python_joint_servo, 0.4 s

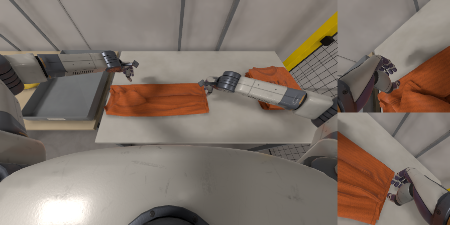R joints 60 57 -83 115 33 -64 69, 532 -228 919, 0 -1 -100, 100 1 0, 28, tips 15 25 124, 21 69 125, 4 69 125, -13 68 122, -27 71 109. L joints 88 45 -113 91 50 -45 69, 638 241 926, -1 0 -100, -100 0 1, 28, tips 15 -25 124, 21 -68 125, 4 -69 125, -12 -69 122, -28 -71 109. Torso joints 772. Base. Head 0 63. Camera 113 0 1463, 45 0 -89, 0 -100 0
right.servo_j([1.048, 0.996, -1.442, 1.999, 0.572, -1.112, 1.205])
right.gripper.move(0.028)
right.move_thumb(0.015, 0.025, 0.124)
right.move_index(0.021, 0.069, 0.125)
right.move_middle(0.004, 0.069, 0.125)
right.move_ring(-0.013, 0.068, 0.122)
right.move_little(-0.027, 0.071, 0.109)
left.servo_j([1.535, 0.793, -1.974, 1.595, 0.872, -0.789, 1.206])
left.gripper.move(0.028)
left.move_thumb(0.015, -0.025, 0.124)
left.move_index(0.021, -0.068, 0.125)
left.move_middle(0.004, -0.069, 0.125)
left.move_ring(-0.012, -0.069, 0.122)
left.move_little(-0.028, -0.071, 0.109)
torso.move(0.772)
base.move(0.000, 0.000, 0.000)
head.move(0.001, 1.101)

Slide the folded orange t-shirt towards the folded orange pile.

right.servo_j([1.205, 0.964, -1.629, 2.016, 0.573, -1.119, 1.335])
right.gripper.move(0.032)
right.move_thumb(0.015, 0.023, 0.124)
right.move_index(0.021, 0.071, 0.125)
right.move_middle(0.004, 0.071, 0.125)
right.move_ring(-0.013, 0.070, 0.122)
right.move_little(-0.027, 0.073, 0.109)
left.servo_j([1.535, 0.801, -1.978, 1.595, 0.881, -0.766, 1.175])
left.gripper.move(0.032)
left.move_thumb(0.015, -0.023, 0.124)
left.move_index(0.021, -0.070, 0.125)
left.move_middle(0.004, -0.071, 0.125)
left.move_ring(-0.012, -0.071, 0.122)
left.move_little(-0.028, -0.073, 0.109)
head.move(0.000, 1.098)
